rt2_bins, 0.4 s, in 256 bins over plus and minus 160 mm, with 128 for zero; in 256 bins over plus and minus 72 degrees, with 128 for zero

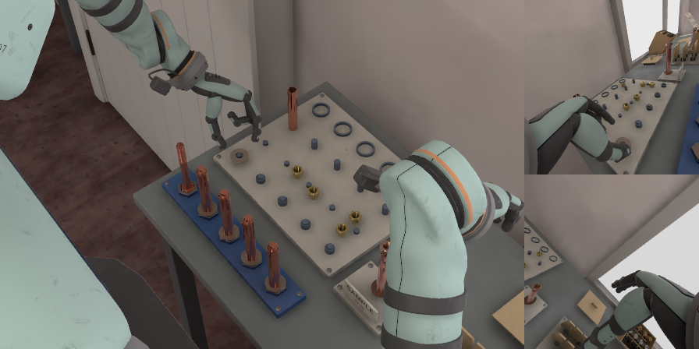R 449 -130 268, 0 0 -100, 100 0 0, 81, tips 13 -10 103, 18 89 104, 3 90 105. L 450 313 48, -18 -46 -87, -89 45 -6, 25, tips 13 -13 105, 13 -65 105, 6 -36 62. Base. Camera 2 -404 998, 35 52 -78, 79 -61 -4

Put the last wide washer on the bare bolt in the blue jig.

0 128 128 128 128 128 128 0 128 128 128 128 128 128 128 128 128 128 128 117 127 129 126 179 128 128 128 128 128 128 128 128 128 128 128 128
